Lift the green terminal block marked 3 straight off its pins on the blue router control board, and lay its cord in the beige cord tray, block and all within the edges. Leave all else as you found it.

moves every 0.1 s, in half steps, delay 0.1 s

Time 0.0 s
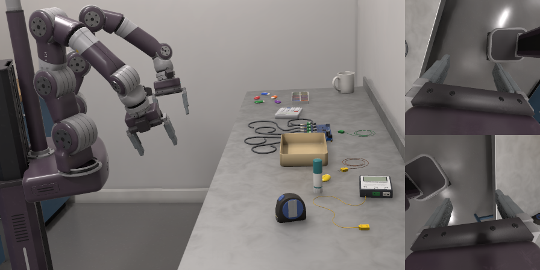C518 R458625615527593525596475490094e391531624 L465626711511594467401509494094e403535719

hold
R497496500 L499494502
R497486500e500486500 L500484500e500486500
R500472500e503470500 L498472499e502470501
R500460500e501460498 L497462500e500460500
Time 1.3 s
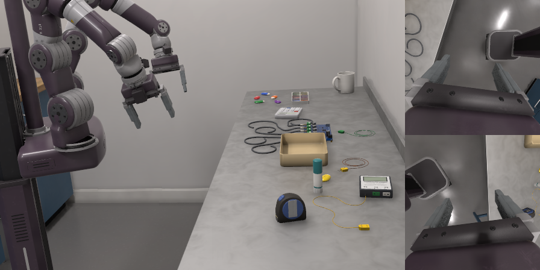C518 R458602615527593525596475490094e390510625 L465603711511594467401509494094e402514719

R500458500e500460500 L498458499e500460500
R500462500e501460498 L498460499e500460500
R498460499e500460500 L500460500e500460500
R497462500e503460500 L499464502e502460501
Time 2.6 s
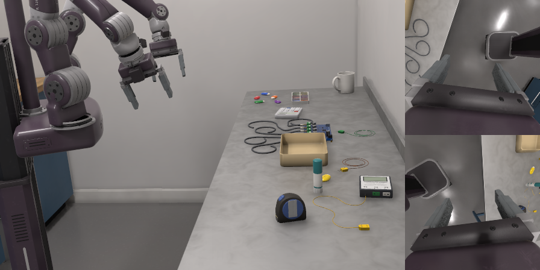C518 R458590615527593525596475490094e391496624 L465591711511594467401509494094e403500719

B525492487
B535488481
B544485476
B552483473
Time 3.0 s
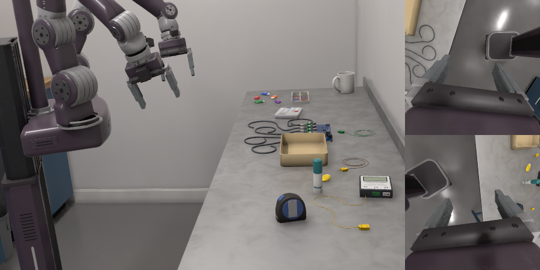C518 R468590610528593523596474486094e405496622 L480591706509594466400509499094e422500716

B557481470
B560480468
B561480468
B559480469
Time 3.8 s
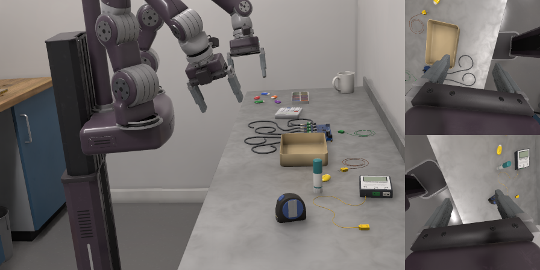C518 R509590586532593518592475469094e447496609 L537591677502594465402509517094e480500698

B523493488
B511496494
hold
hold
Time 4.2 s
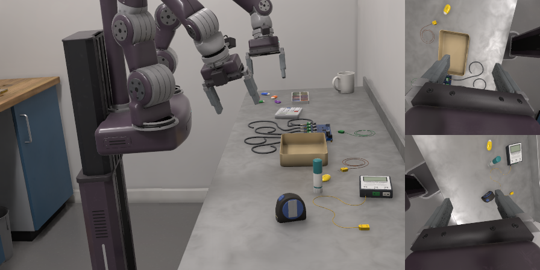C518 R515590580532593517591475466094e452496607 L547592671501594465402509520094e487500695

hold
hold
hold
hold
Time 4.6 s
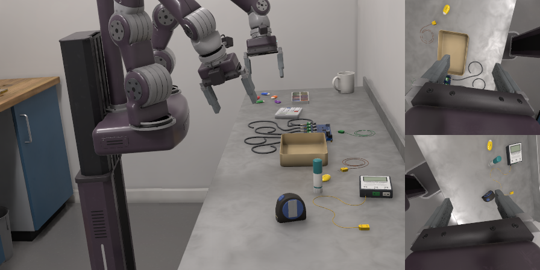C518 R514590581532593517591475466094e452496607 L545591672502594465402509520094e488500695

hold
hold
R497498500
L499498502500500500497
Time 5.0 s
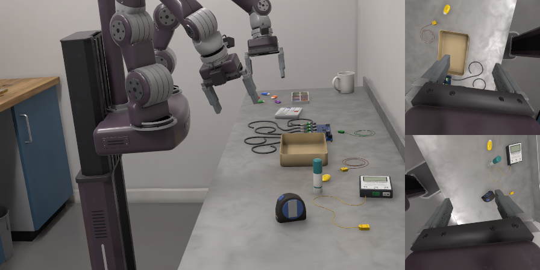C518 R514590581532593517591475466094e452496607 L546591672502594465402509520094e488500695

L503504505500496500500
L508512512498488499496
L514520521496480499500
L517524529496474499494
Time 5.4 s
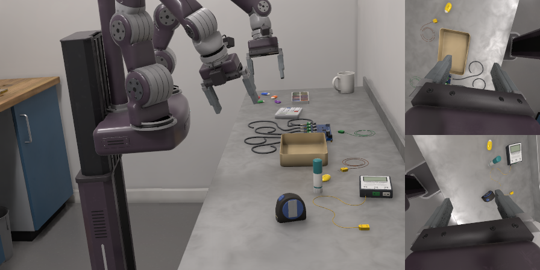C518 R514590581532593517591475466094e452496607 L547593674504593464401510514087e489501696

L522530536496470499500
L525534539496466499495
L527534540494464498500
L525534539494464498494
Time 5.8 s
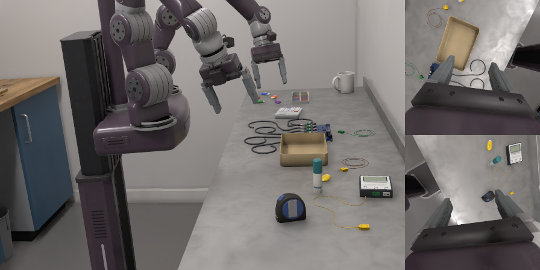C518 R514590581532593517591475466094e452496607 L552599680512592463401510493076e493502699

L525534539496466499500
L527534540497466497494
L526536541495464496500
L526536541494464498495
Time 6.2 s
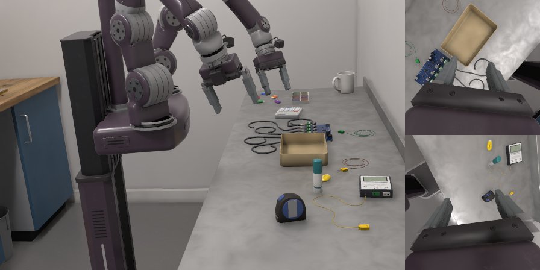C518 R514590581532593517591475466094e452496607 L559608690524590463407510463064e500507704

L526534541496464499500
L528534541497464497494
L527536540495464496500
L526534541494464498495
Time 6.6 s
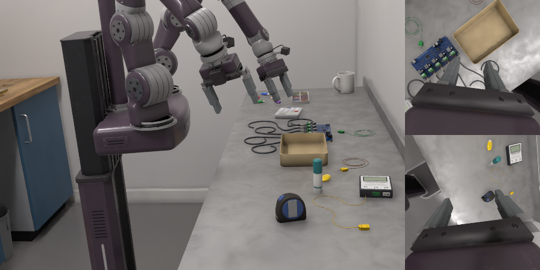C518 R514590581532593517591475466094e452496607 L566617699534588467421508439053e506512709

L526534541494464498500
L526534541497464497494
L527534543497464497500
L527532543494464498495
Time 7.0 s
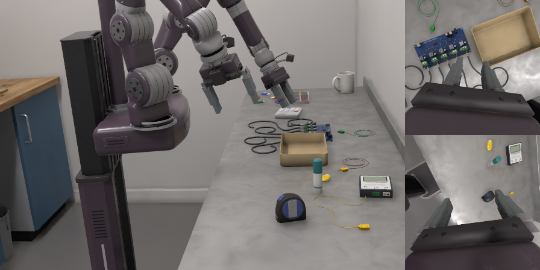C518 R514590581532593517591475466094e452496607 L572625709543586474440506420042e511518713

L526532541494464498500
L524534543497464497496
L524532540497466497500
L521528535497470497497
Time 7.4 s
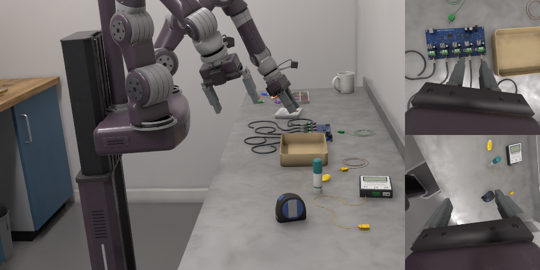C518 R514590581532593517591475466094e452496607 L578633718550585483464502407033e515526717

L517522529497474497500
L515514523497480497500
L509508515498488499500
hold
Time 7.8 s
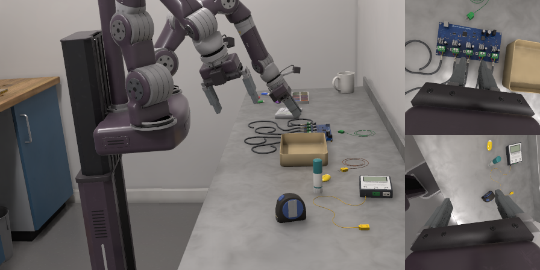C518 R514590581532593517591475466094e452496607 L581638724553584489481499402030e518530718

hold
hold
hold
hold
L498496499
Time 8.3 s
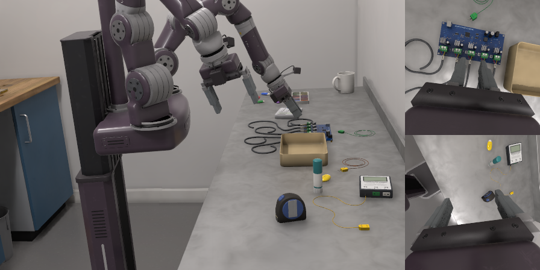C518 R514590581532593517591475466094e452496607 L581638724553584490481500402030e517530718

hold
hold
L501500498
L511510499
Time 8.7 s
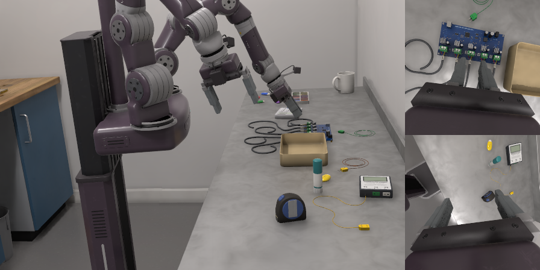C518 R514590581532593517591475466094e452496607 L582638724553584490481500402030e518530718

L523522498500498500500
L531532497
L537538496501500498500
L531538497
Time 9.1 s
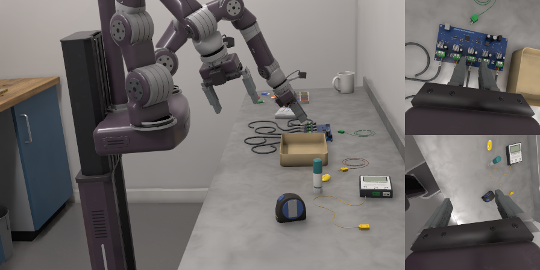C518 R514590581532593517591475466094e452496607 L589645724553584490482500402030e523538718

L520534498
L511528499
L507522498
L504510498
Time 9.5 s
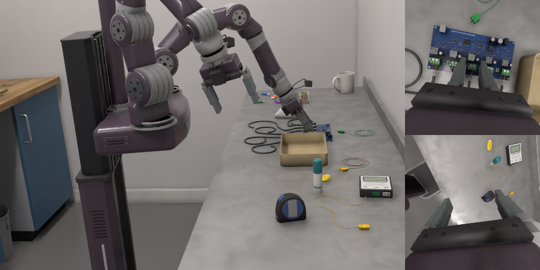C518 R514590581532593517591475466094e452496607 L592652723553584490482500402030e526545718

L500500500
hold
hold
hold
L498498499500500500470
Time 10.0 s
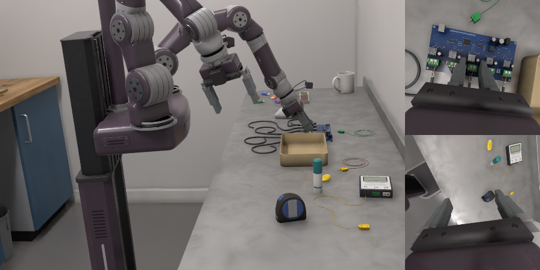C518 R514590581532593517591475466094e452496607 L592652723553584490482500402030e526545718

hold
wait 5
L499498502
hold
hold
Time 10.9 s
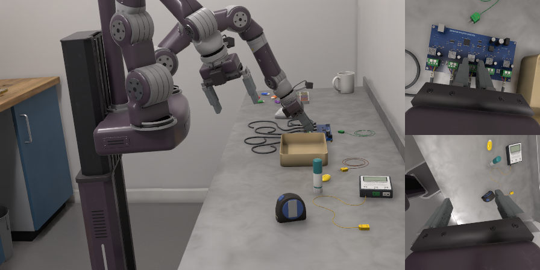C518 R514590581532593517591475466094e452496607 L592652723553584490482500402019e527545718

L497492503
L499484504
L499476504
L500464503
L499452504
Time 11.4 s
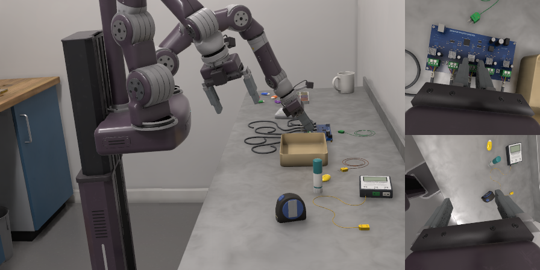C518 R515590581532593517591475466094e452496607 L592651723552585490482499402019e526543718

L496446502
L490440500
L487422500500500500500
L479408501
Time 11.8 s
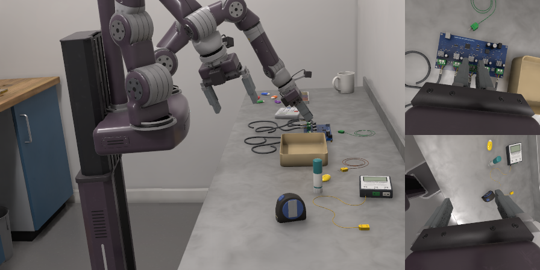C518 R514590581532593517591475466094e452496607 L591638724554584491482500402019e521531717

L472398503
L466396504
L468398502
L472400487499506502500
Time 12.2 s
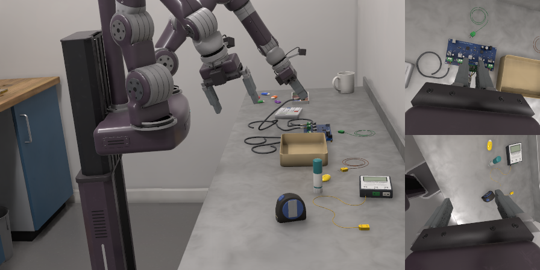C518 R514590581532593517591475466094e452496607 L585616725554584491482501402019e509515714

L476408465499512502500
L487432433500520500500
L499460406500528500500
L507480393499532502500
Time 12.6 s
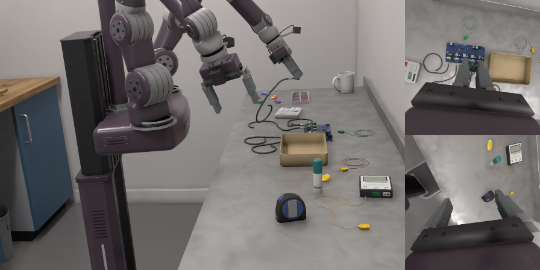C518 R514590581532593517591475466094e452496607 L581599715553584485471501404019e500507707

L513494389499534502500
L513500389499534502500
L513498389498532499500
L513498389498532499500
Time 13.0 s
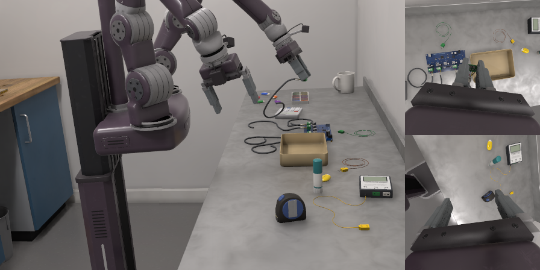C518 R514590581532593517591475466094e452496607 L584598691546584473449501414019e503508700

L511500388498534499500
L511498388498534499500
L510500389499534502500
L510500395499532502500
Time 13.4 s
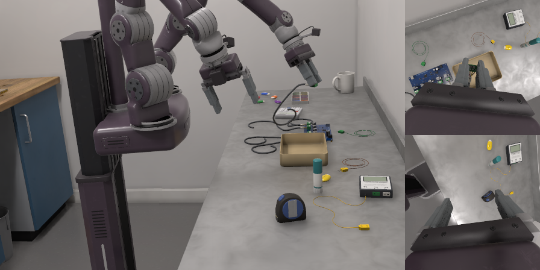C518 R514590581532593517591475466094e452496607 L587598666539584463429501429019e509512692

L510500402498528499500
L505498424498522499500
L503498448498516499500
L500498474498510499500
